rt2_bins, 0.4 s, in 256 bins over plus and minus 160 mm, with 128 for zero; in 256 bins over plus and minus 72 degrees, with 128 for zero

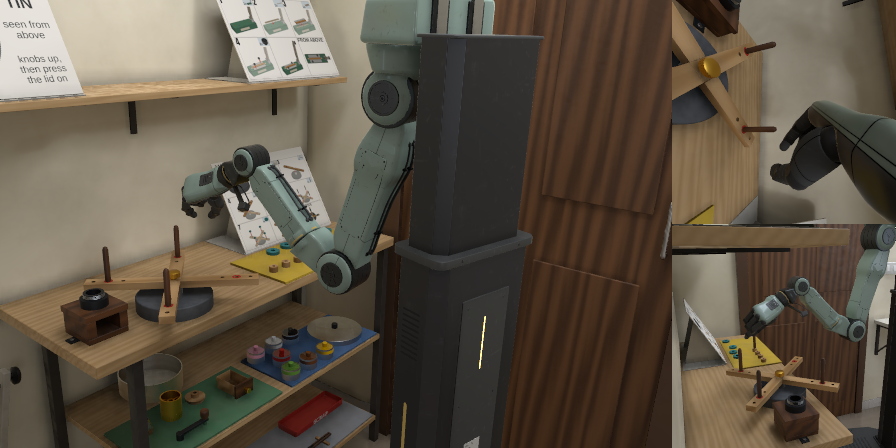R 637 163 1021, 60 -31 -74, 53 85 7, 14, tips 20 33 149, 21 79 150, 8 52 90, -14 48 79. Base. Camera -822 855 1504, 75 -59 -30, -61 -79 2

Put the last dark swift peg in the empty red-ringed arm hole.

0 120 53 132 126 129 116 224 128 128 128 128 128 128 128 128 128 128 128 128 128 128 128
